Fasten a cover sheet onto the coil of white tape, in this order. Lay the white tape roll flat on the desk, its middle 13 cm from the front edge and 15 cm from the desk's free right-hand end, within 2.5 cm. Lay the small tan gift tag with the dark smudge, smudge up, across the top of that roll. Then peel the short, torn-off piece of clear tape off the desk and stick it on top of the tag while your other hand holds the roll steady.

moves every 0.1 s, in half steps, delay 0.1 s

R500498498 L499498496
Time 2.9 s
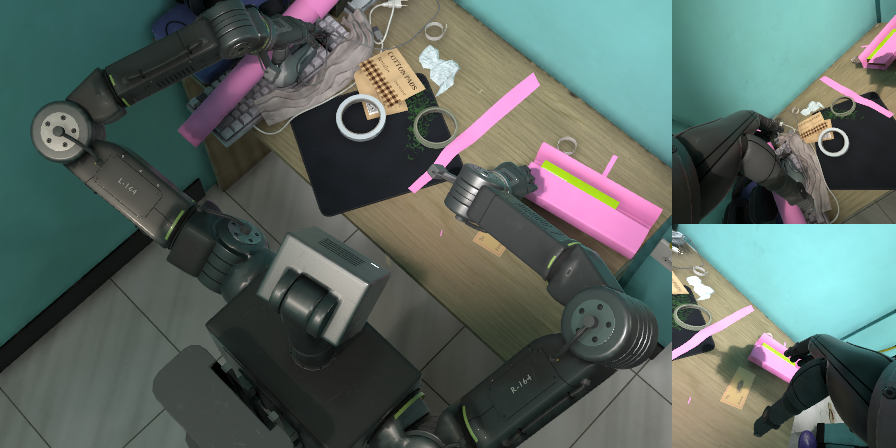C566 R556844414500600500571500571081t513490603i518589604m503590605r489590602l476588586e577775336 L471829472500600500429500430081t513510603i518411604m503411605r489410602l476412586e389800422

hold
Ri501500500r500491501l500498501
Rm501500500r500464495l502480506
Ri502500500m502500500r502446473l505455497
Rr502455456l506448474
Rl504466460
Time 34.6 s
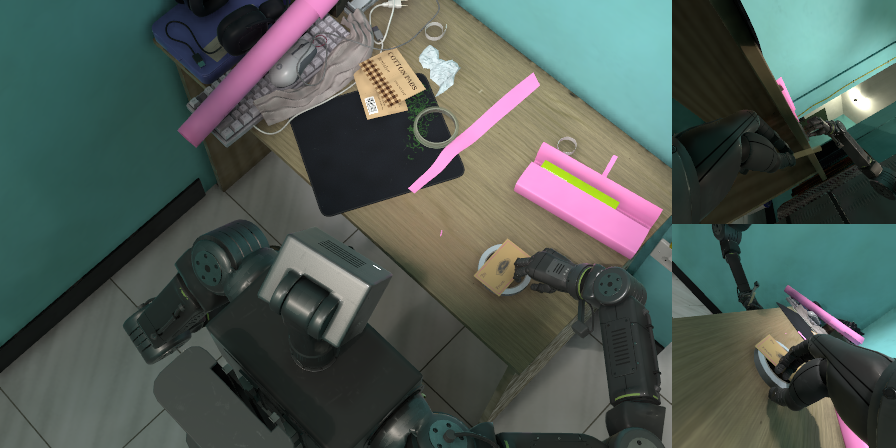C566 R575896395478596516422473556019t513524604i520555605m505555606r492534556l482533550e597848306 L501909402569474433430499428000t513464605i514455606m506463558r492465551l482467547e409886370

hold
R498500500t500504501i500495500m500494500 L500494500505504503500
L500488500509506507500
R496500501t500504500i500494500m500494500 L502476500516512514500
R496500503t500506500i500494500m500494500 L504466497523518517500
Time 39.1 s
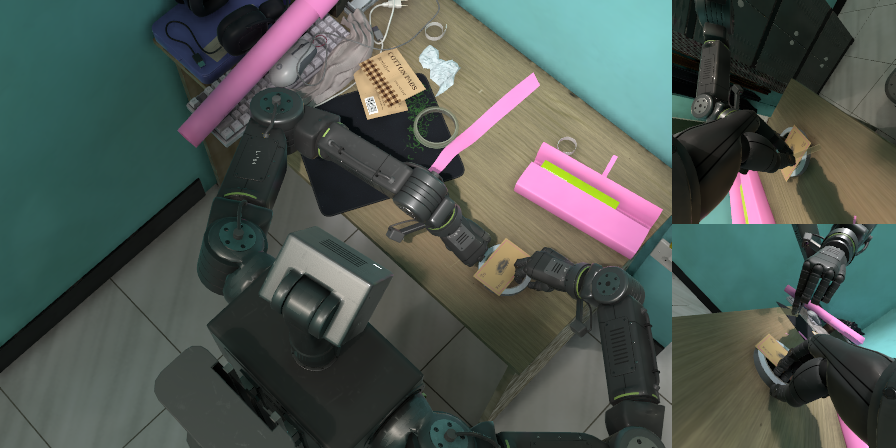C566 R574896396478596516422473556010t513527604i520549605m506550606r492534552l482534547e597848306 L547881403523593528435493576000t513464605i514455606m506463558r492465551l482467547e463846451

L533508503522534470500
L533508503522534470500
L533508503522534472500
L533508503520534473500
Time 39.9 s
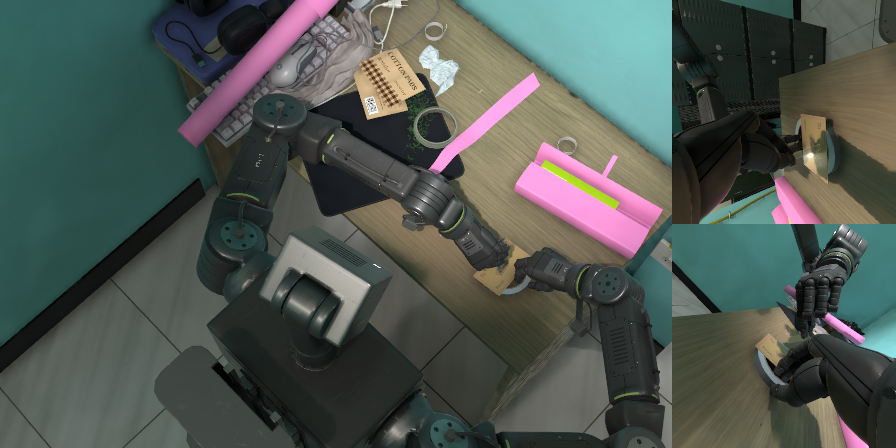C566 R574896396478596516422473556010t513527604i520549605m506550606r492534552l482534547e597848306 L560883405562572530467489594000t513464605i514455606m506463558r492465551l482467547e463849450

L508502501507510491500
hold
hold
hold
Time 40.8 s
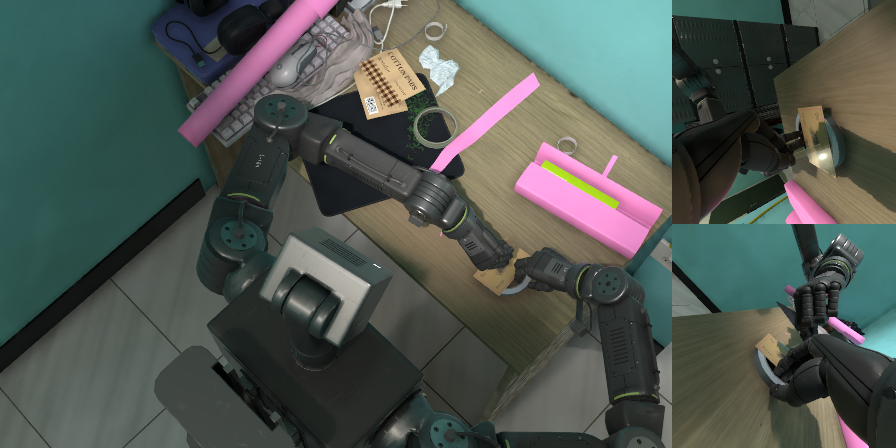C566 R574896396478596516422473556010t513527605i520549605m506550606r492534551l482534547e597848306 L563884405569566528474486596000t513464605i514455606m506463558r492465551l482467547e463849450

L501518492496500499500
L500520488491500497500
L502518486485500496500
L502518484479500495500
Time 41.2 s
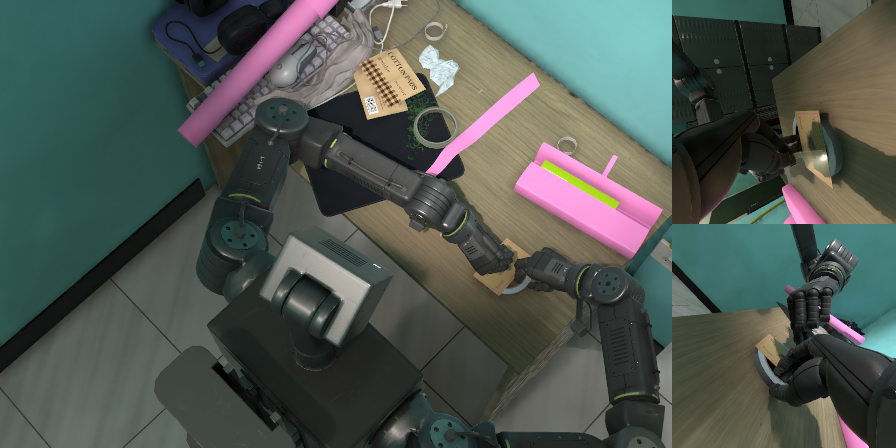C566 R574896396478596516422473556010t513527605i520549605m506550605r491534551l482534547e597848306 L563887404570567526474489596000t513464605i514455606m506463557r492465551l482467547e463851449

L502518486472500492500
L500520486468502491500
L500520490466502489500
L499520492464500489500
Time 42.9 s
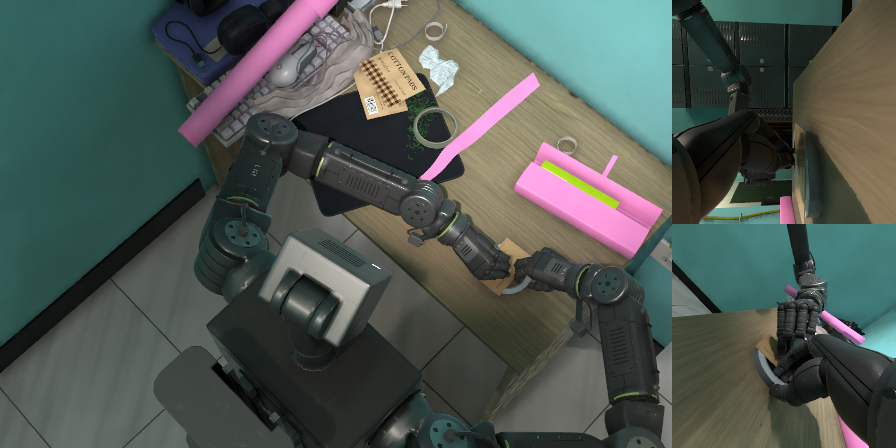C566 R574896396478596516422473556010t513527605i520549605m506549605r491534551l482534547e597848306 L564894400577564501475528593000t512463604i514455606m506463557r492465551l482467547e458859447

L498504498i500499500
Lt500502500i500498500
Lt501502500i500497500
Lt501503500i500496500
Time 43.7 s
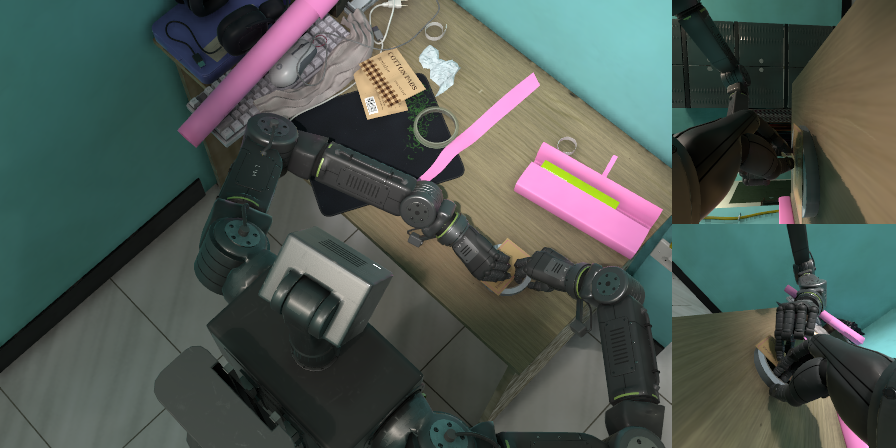C566 R574896396478596516422473556010t513527605i520549605m506549605r491534551l482534547e597848306 L564894400577564501475528593001t510469604i514448605m506463560r492465552l482467547e458859447

Lt503504501i499497499m499500502r500501503l500500502
Lt502497500i500505500m499500500r500501501
Lt502496500m500500498r500500499l501499499
Lt502496500r500500497l501500498
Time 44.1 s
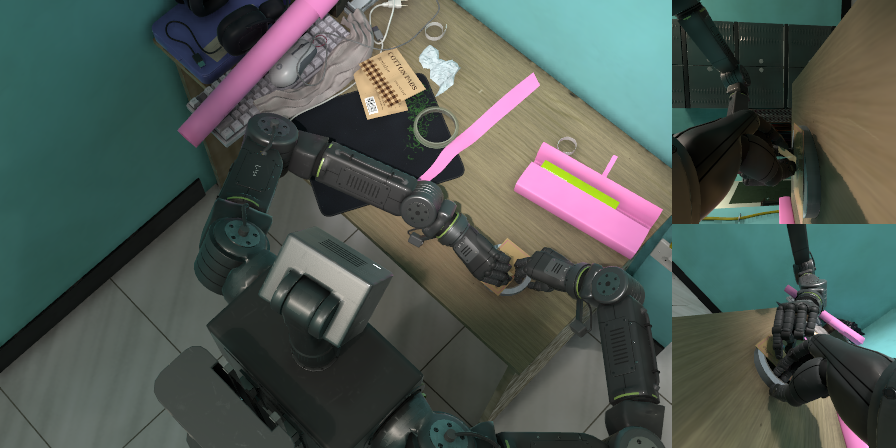C566 R574896396478596516422473556010t513527605i520549605m506549605r491534551l482534547e597848306 L564894400577564501475527593004t511471603i513446604m505463561r492466555l482467550e458859447

Li500504500m500500497
Lr500500498l500500498
Lm500500498
hold
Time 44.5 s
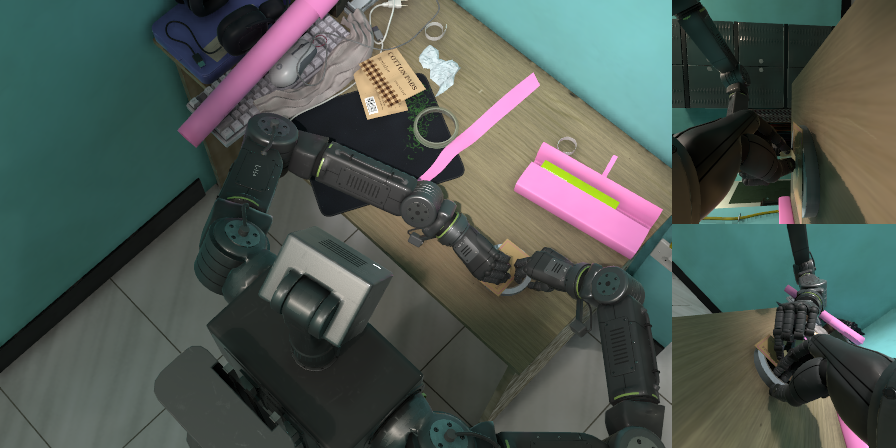C566 R574896396478596516422473556010t513527605i520549605m506549605r491534551l482534547e597848306 L564894400577564501475527593000t511469603i513450604m505463558r492466552l482467547e458859447

Lt502499500
hold
hold
Lt502503500i500497500m500500501r500500501
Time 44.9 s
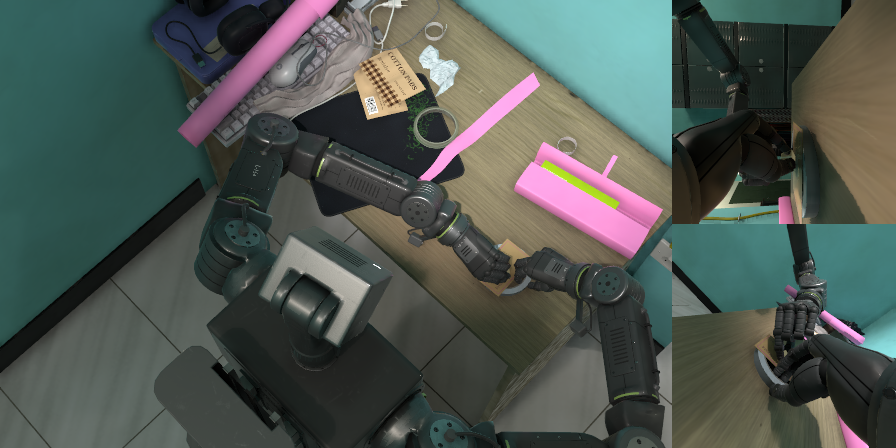C566 R574896396478596516422473556010t513527605i520549605m506549605r491534551l482534547e597848306 L564894400577564501475527593000t511469603i513450604m505464557r492466551l482467547e458859447

L501498496t501510501i499492501m500501503r500500502l500500501
L503498491t501514501i499488501r500501503l500500503
L503496491t501515501i499489501m500501503r500500502
L504496489t503514501i500490500m500500502r500500502l500501502e512492502
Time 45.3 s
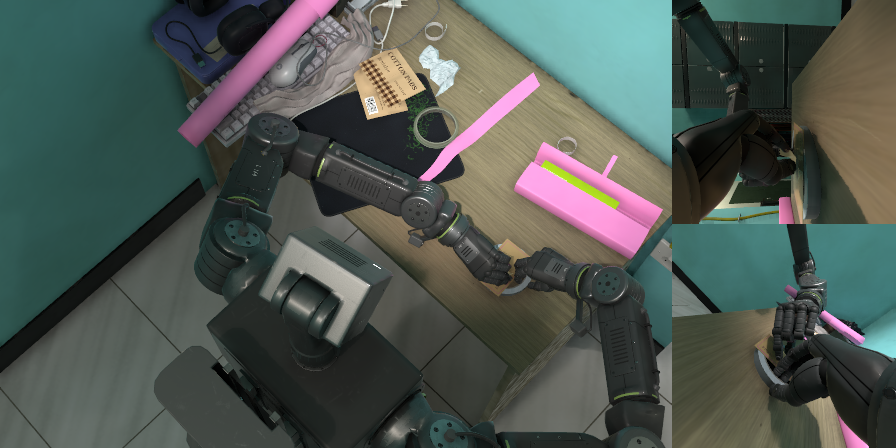C566 R574896396478596516422473556010t513527605i520549605m506549605r491534551l482534547e597848306 L564894399577564501475527593009t510475603i513443605m505464560r492467554l482467548e459859447

L505496491t504512501i500494500l500500501
L505496491t505510501i500496500m500499501
L505498491t505508501m500499501
L504498489i500500501
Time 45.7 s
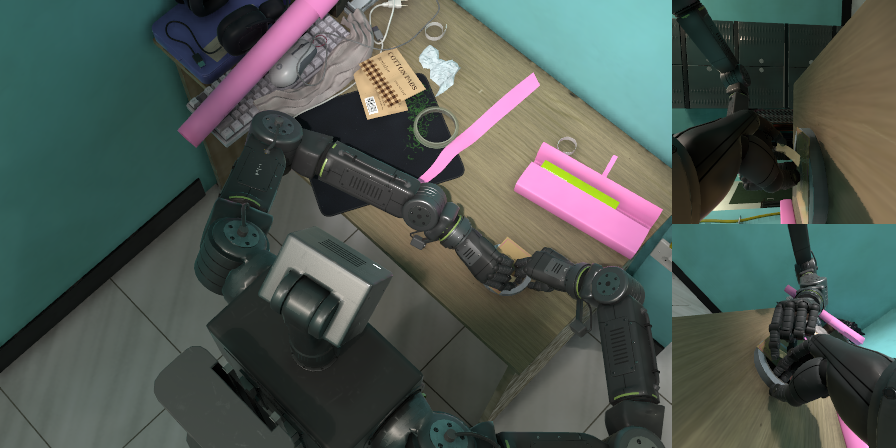C566 R574896396478596516422473556010t513527605i520549605m506549605r491534551l482534547e596848306 L565893398577564501475527593022t510484604i513435605m505464562r492466555l482467550e460857447

Lt506505501i500501500
Lt507503501i500502500
L501498496t507501501i500502500
L502498500t507500500i500502500
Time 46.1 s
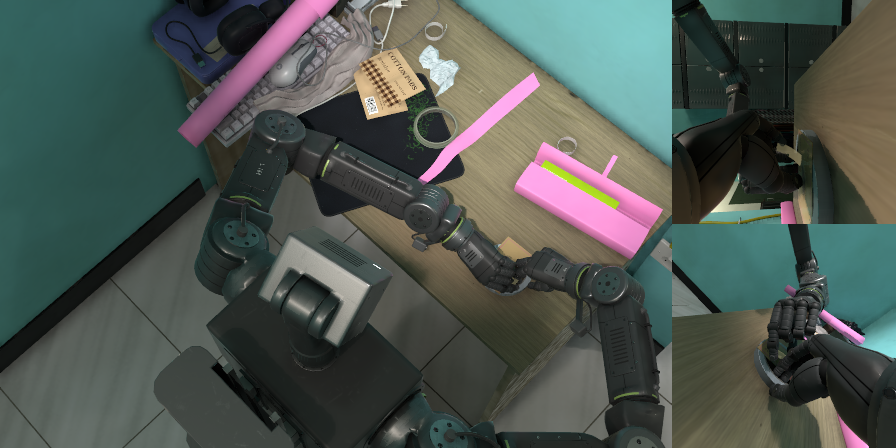C566 R574896396478596516422473556010t513527605i520549605m506549605r491534551l482534547e596848306 L566893397577564502475527593026t510488605i513435605m505464562r492466555l482467550e461857447

L504494501t507499500i500502500
L504490501t507497500
L502484502i500502500
Rt499506498 L502480500t505496500
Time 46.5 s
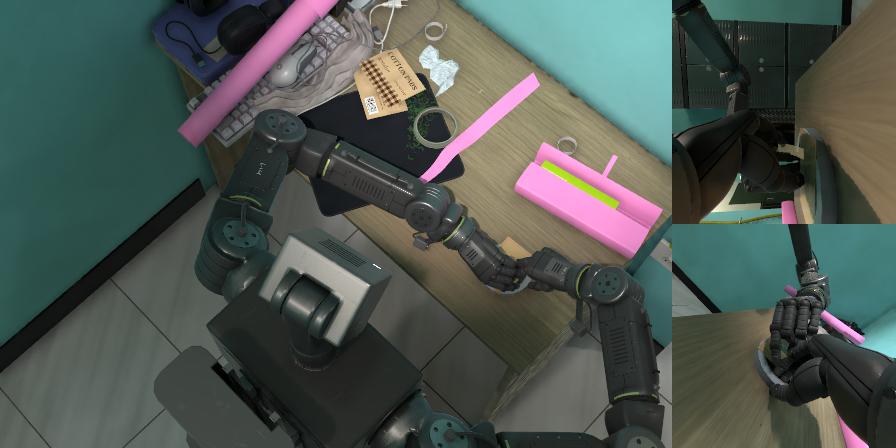C566 R574896396478596516422473556010t513527605i520549605m506549605r491534551l482534547e597848306 L566892397577564501475527593025t514488605i513436606m505464562r492466555l482467550e461857447

L500480500t500497500i500502500
Lt496498500
L498492498t495499500
hold
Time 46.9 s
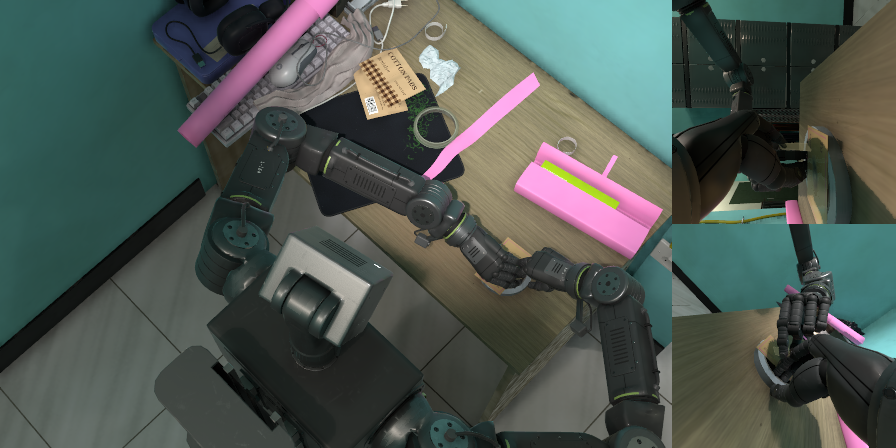C566 R574896396478596516422473556010t512527605i520549605m506549605r491534551l482534547e597848306 L567890398576564501475527593021t515484605i513438606m505464562r492466555l482467550e462855448

Li500501499
hold
hold
hold
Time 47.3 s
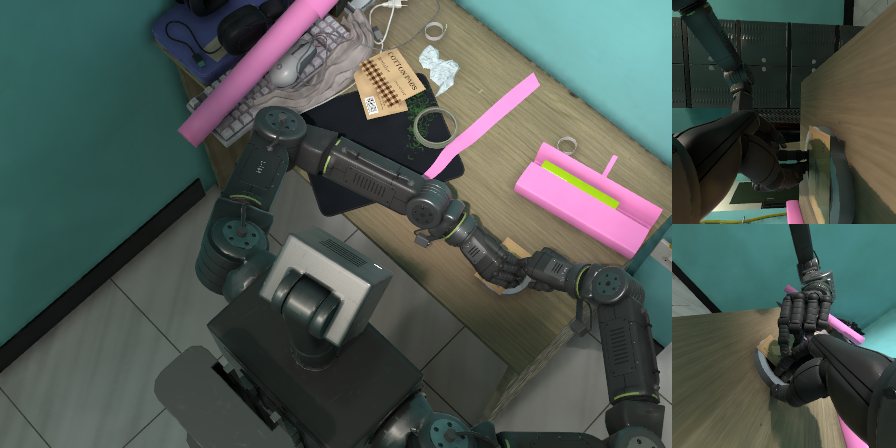C566 R574896396478596516422473556010t512527604i520549605m506549605r491534551l482534547e597848306 L567889397577564501475527593020t513484605i513439605m505464562r492466555l482467550e462855448

Li499500500
L498498500
L496496501i499499501
L492492503
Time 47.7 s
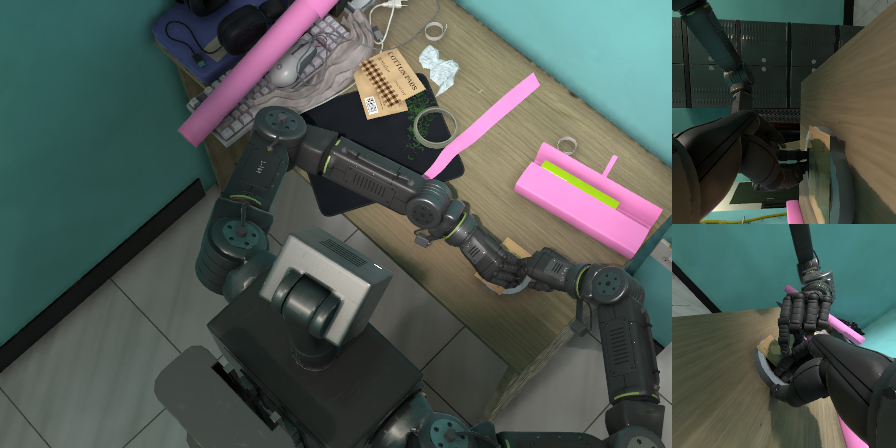C566 R574896396478596516422473556010t512527604i520549605m506549605r491534551l482534547e597848306 L567889398577564501475527593020t513484605i512438605m505464562r492466555l482467550e462855448

L488488504
Rt501505499 L485484506i500501500
L481484511
L480484513
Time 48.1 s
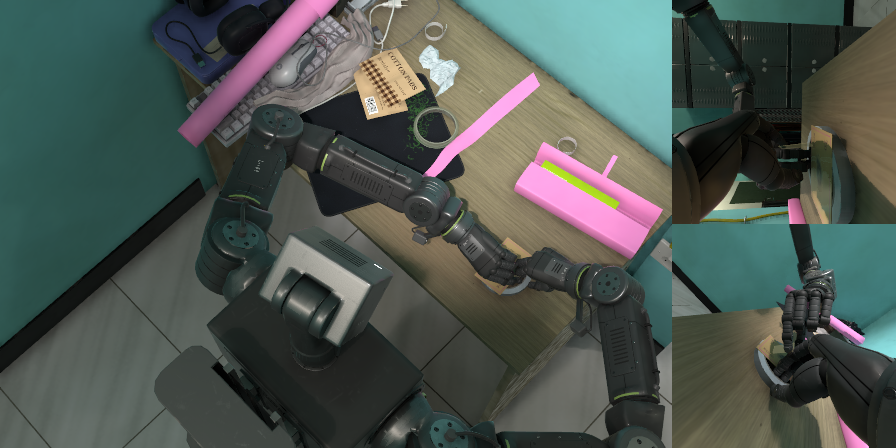C566 R574896396478596516422473556010t512527605i520549605m506550605r491534551l482534547e597848306 L565888399577564501475527593021t513484605i512437606m505464562r492466555l482467550e460854449

L478488517i501501500
L481490519
L483494521i501501499
L485496519
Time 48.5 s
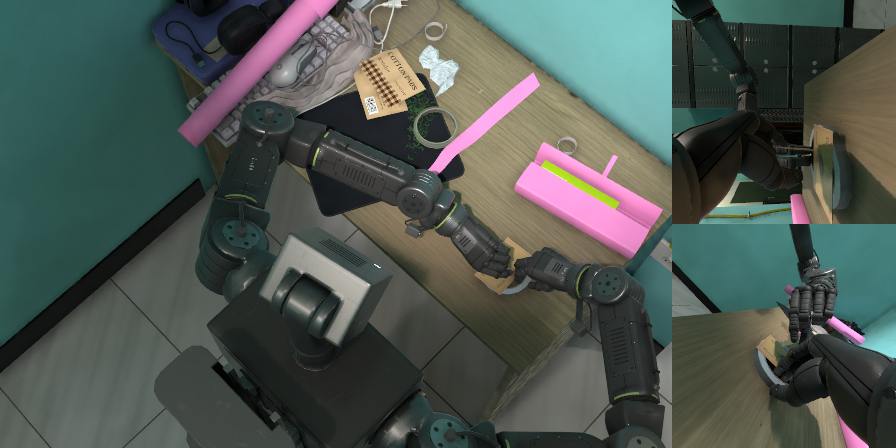C566 R574896396478596516422473556010t513527605i520549605m506549605r491534551l482534547e597848306 L562886401577564501475527593021t513484605i513438606m505464562r492466555l482467550e456853450

L488498516
hold
L497500505
hold
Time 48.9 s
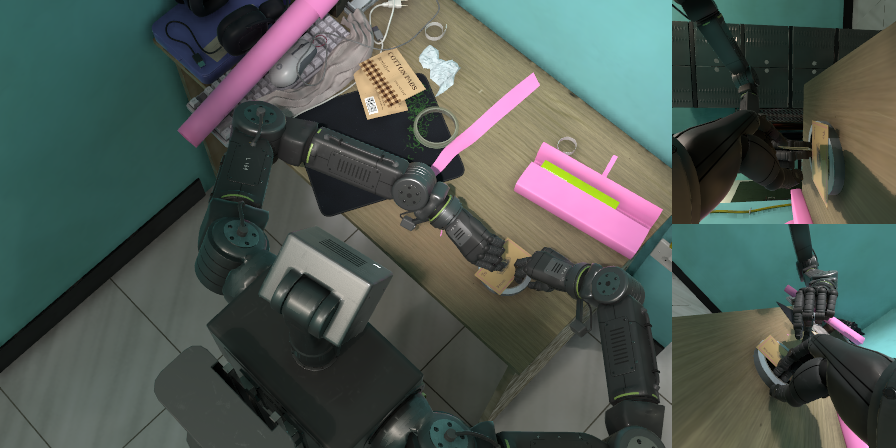C566 R574896396478596516422473556010t513527605i520549605m506549605r491534551l482534547e597848306 L560885404577564501475528593020t513484605i513439605m505464562r492466555l482467550e453853450

Li499499501
hold
L498498498
hold
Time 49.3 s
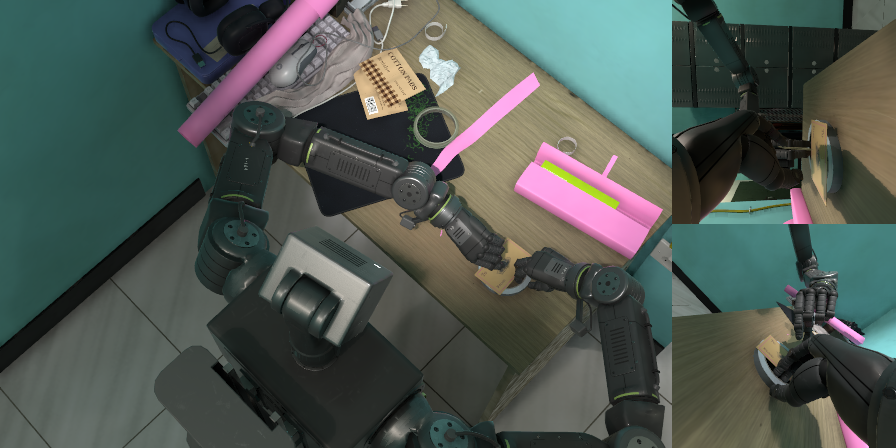C566 R574896396478596516422473556010t513527605i520549605m506549605r491534551l482534547e596848306 L560886405577564501475527593021t513484605i512437606m505464562r492466555l482467550e453854450

hold
L498500498502496500500t499495500i500501500
L497500496506492497500
L497502492511484494500t499494500
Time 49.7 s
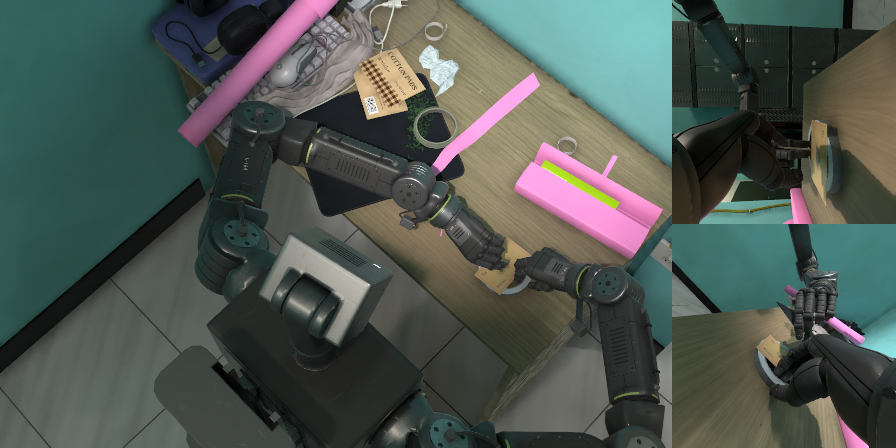C566 R574896396478596516422473556010t513527605i520549605m506549605r491534551l482534547e596848306 L560886405577564502474527593019t513482605i512437606m505464562r492466555l482467550e453853450

L496500486515478492500t500495500i500501500
L495500483516472487500t500495500
L497500482518468485500t500499499i500503499
L498500488520462485500t501497499i501506499m500500499r500500499l500500499
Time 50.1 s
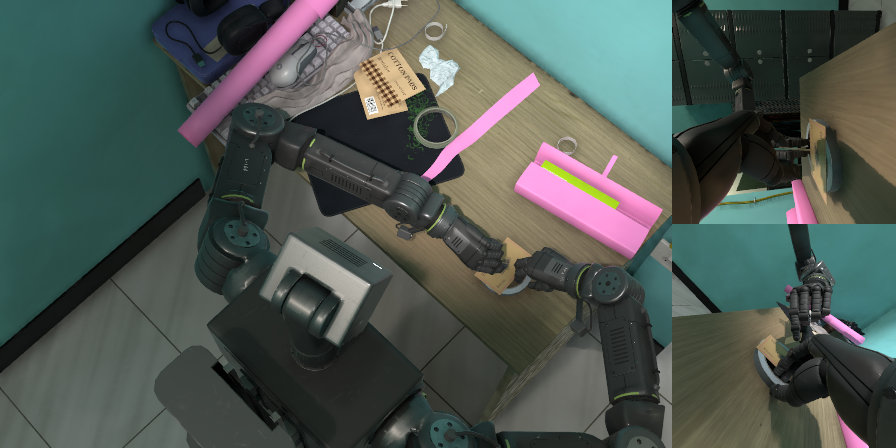C566 R574896396478596516422473556010t513527605i520549605m506549605r491534551l482534547e597848306 L560886403578561514466522592013t512476605i512438606m505464562r492466555l482467550e451856448

L498500490522460484500m500500497r500500498l500500498
L497502490524460484500i500505499
L497502490524460484500t500498500m500500497r500500498l501500498
L496502488522462486500i500502500m500500498r500499498
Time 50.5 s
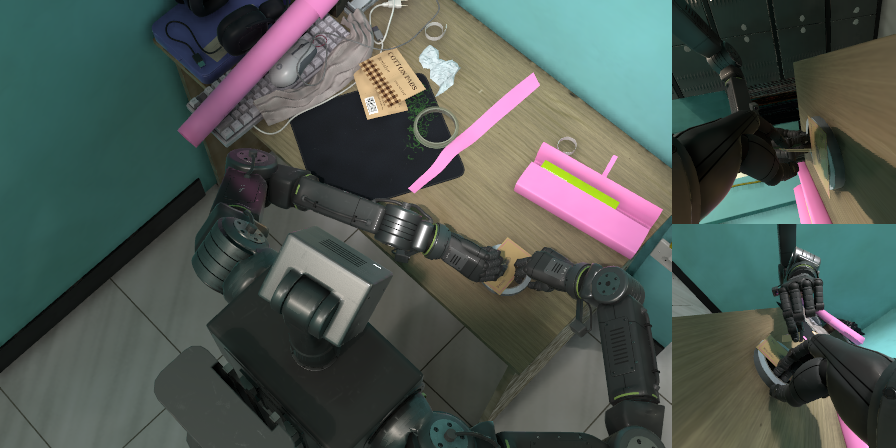C566 R574896396478596516422473556010t513527605i520549605m506549605r491534551l482534547e597848306 L560886402577551537450515585008t513474604i513444605m505464560r492466553l482467548e448875436

L496502488520464487500l500499498
L497502490517472489500t500498499i500501500m500500499
L497502492513480492500i500502500
L497502496508488497500t500498500r499500499
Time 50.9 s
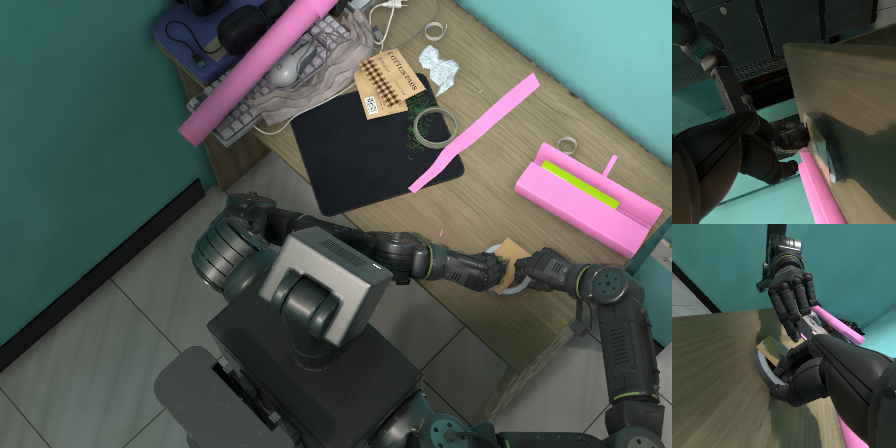C566 R574896396478596516422473556010t513527605i520549605m506549605r491534551l482534547e596848306 L559886401572541557435510575005t513472604i513446605m505464558r492465552l482466546e447887421

hold
hold
Lt500499500i500502500
Lt500498500
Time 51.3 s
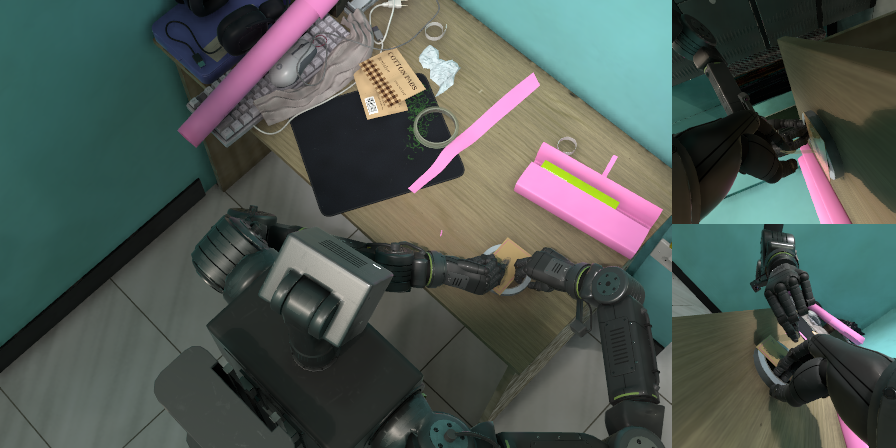C566 R574896396478596516422473556010t513527605i520549605m506549605r491534551l482534547e596848306 L559886401569538562431509572002t513471604i513447605m505464558r491466551l482466546e447889417

hold
Li500502500
Lt499508501i499495501m500500505r500501505l501502503
L500500500504500497500i499494501
L500500500507500495500i499493501
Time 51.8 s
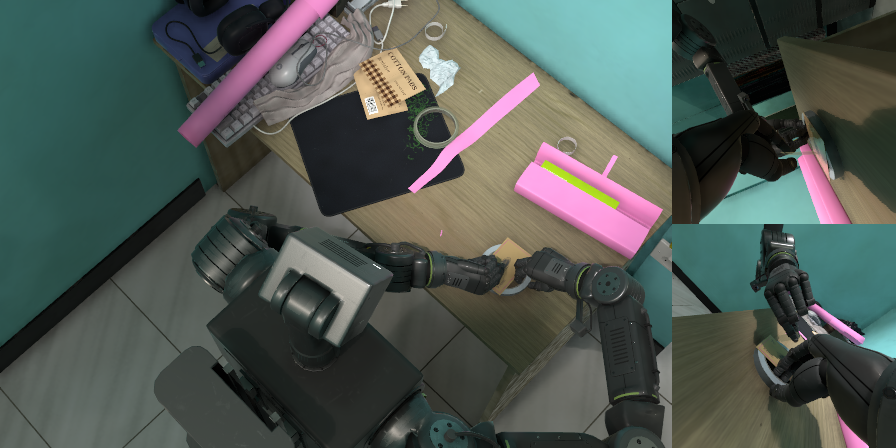C566 R574896396478596516422473556010t513527605i520549605m506549605r491534551l482534547e596848306 L559886401569538562431509572004t513472604i513447605m505464560r491466553l482467547e447889417

L500504502511500490500l500500501
L500506502514498488500
L501508504514498488500l500499501
L500512502513498490500
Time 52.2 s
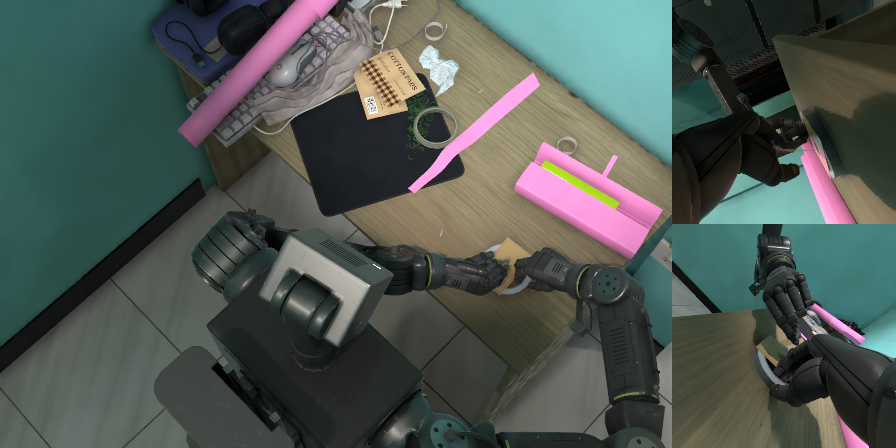C566 R574896396478596516422473556010t513527605i520549605m506549605r491534551l482534547e596848306 L560887401570531564431508572012t512477605i512442606m505464562r491467556l482468549e446890415

L502514498i500501499
L503516493
L503516491502500498500i500502499
L502518490
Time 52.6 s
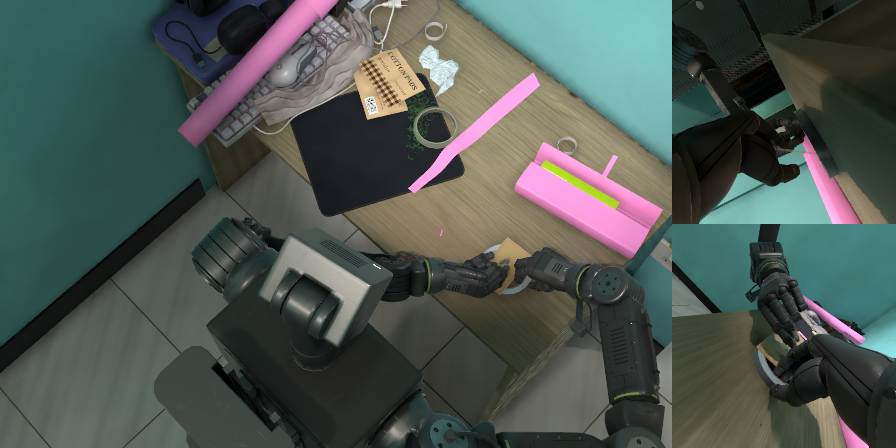C566 R574896396478596516422473556010t513527605i520549605m506549605r491534551l482534547e596848306 L560889401571525566431507572012t512477605i513443605m505464562r491467556l482467550e444892411

L502516490
L502516490
L501514492
L501512492
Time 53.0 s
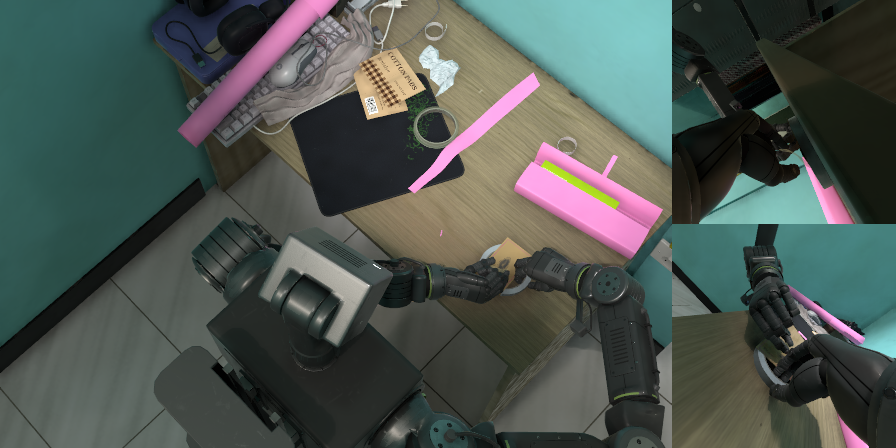C566 R574896396478596516422473556010t513527605i520549605m506549605r491534551l482534547e596848306 L561892400571524566431507572011t512477605i513443605m505464562r491467556l482467550e444893409

L499512494i500501501
L499510496
L498508498
hold
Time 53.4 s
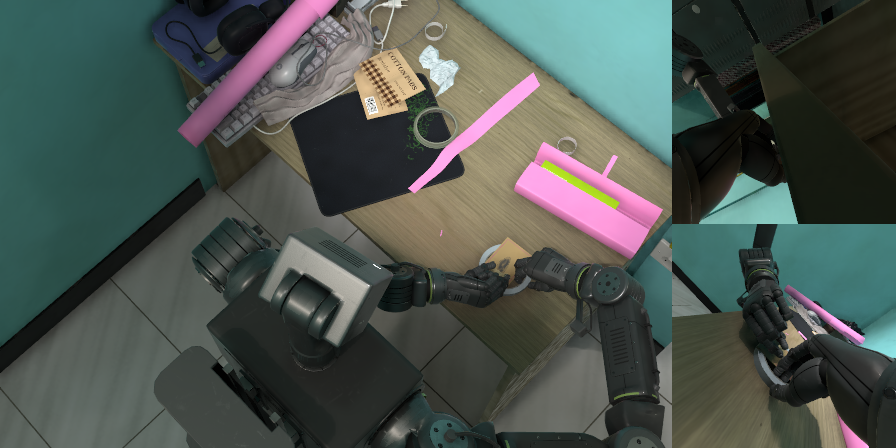C566 R574896396478596516422473556010t513527605i520549605m506550605r491534551l482534547e596848306 L561894399571524566431507572011t512477605i513444606m505464562r491467556l482467550e444894407

hold
hold
Lt501500500
hold
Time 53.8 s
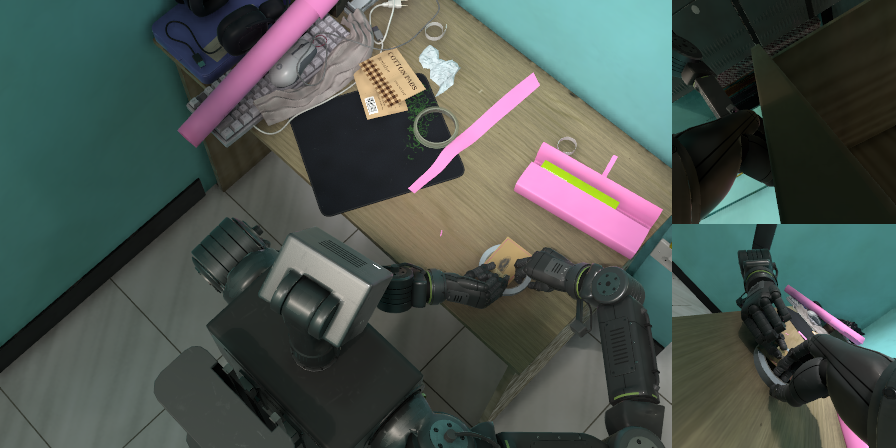C566 R574896396478596516422473556010t513527605i520549605m506549605r491534551l482534547e596848306 L561895398571524566431507572011t512477605i513444606m505464562r491467556l482467550e443894406

Li500500499
L498500500498500498500t502501500
L498500500493500497500
L498500500491500495500
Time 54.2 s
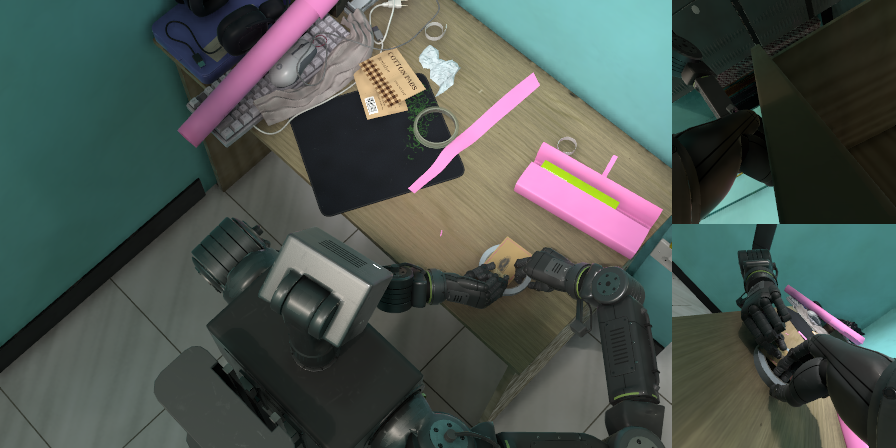C566 R574896396478596516422473556010t513527605i520549605m506549605r491534551l482534547e596848306 L561895399571524566431507572010t512477605i513445605m505464562r491467556l482467550e443894406

hold
L498500500495500497500i499498500
hold
hold
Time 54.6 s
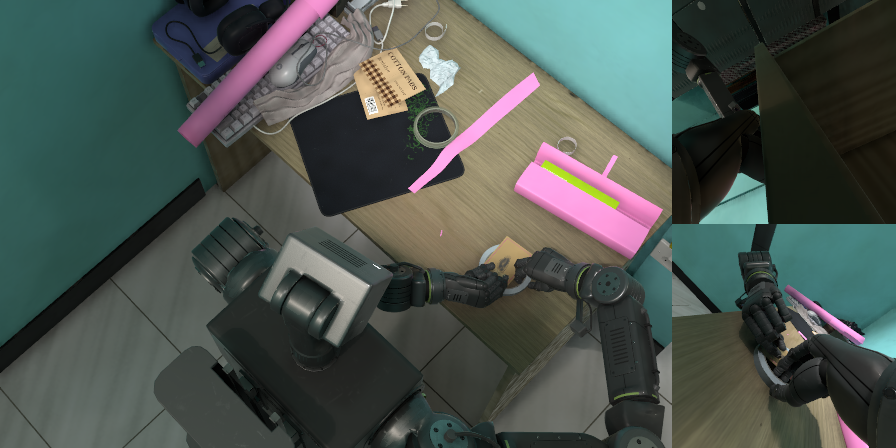C566 R574896396478596516422473556010t513527605i520549605m506549605r491534551l482534547e596848306 L561895399572525565431512572011t512478604i513445605m505464562r491467556l482467550e443894405

Li500498501
hold
hold
Lt503501500
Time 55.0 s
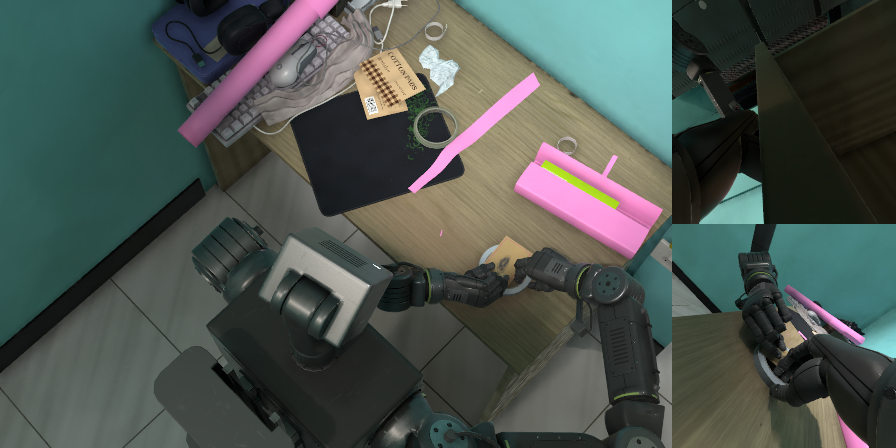C566 R574896396478596516422473556010t513527605i520549605m506549605r491534551l482534547e596848306 L561895399572525565431512571011t512477604i513444605m505464562r491467556l482467550e443894405

hold
L500498498t503506500i499494500
L501498496t503511500i499489500
L503498493t503512500i499488500
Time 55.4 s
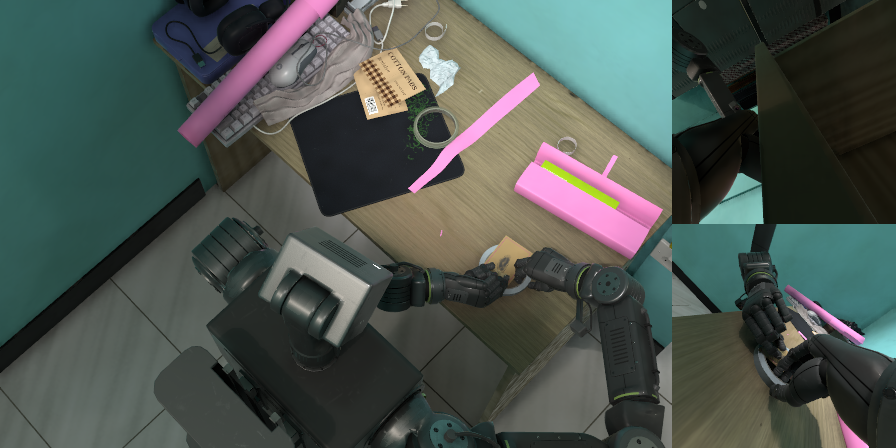C566 R574896396478596516422473556010t513527605i520549605m506549605r491534551l482534547e596848306 L561895399572525565431512571013t512479604i513442605m505464562r491467556l482467550e443894405

L505500491t503511500i500489500
L507500491t503509500i500491500
L505500491
L503500493t503503500
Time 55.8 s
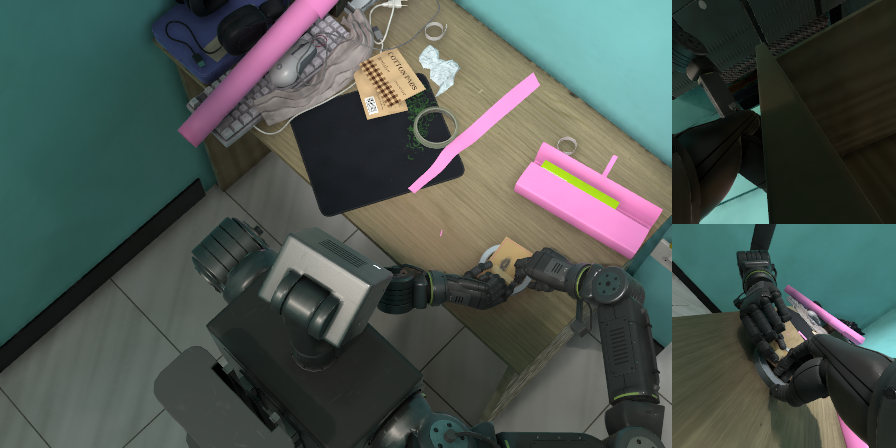C566 R574896396478596516422473556010t513527605i520549605m506549605r491534551l482534547e596848306 L562895397572525565431512571029t512489604i512431605m505464562r491467556l482467550e444895404

Lt504500500i500501500
Lt504498500i500502499
Lt504497501i500504500
Lt504496501i500504500
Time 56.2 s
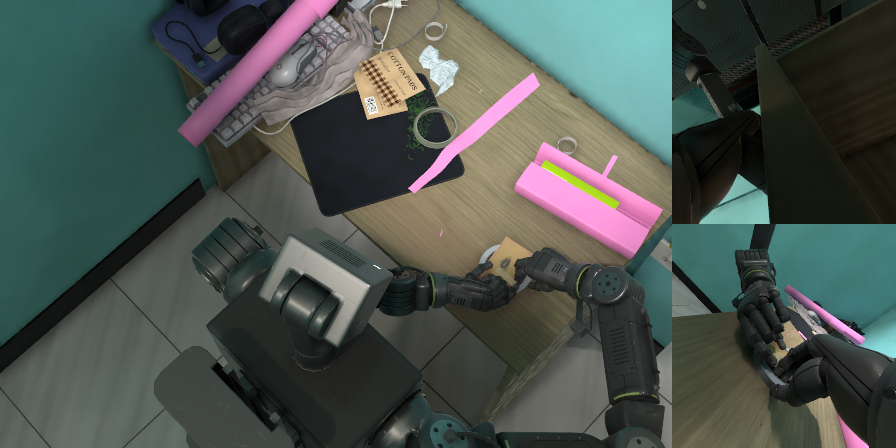C566 R574896396478596516422473556010t513527605i520549605m506549605r491534551l482534547e596848306 L563895397572525565431512571033t512492604i512430605m505464562r491467556l482467550e444895404

Lt505495500i500504500
Lt505494500
Lt505493500i500502500
Lt505494500
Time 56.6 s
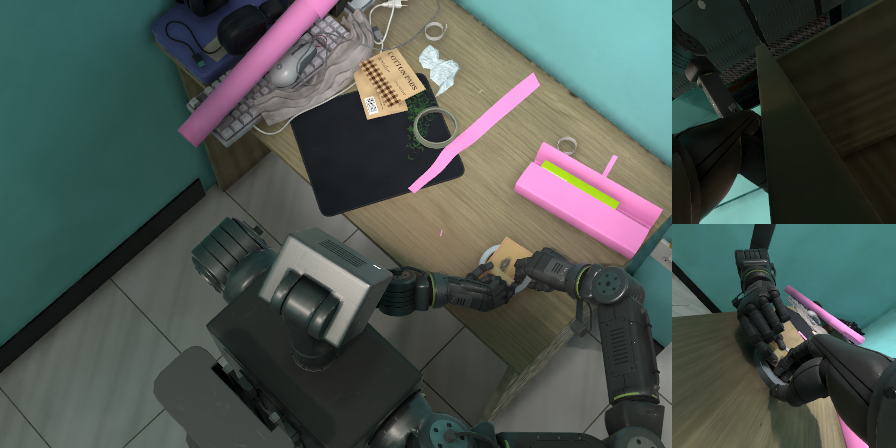C566 R574896396478596516422473556010t513527605i520549605m506549605r491534551l482534547e596848306 L563895397572525565431512571028t512490604i512435605m505464562r491467556l482467550e444895404

L498498500t502495500i500505500
L498496500t501491500
L498490500t500490500
L498482500t500496500i500504500
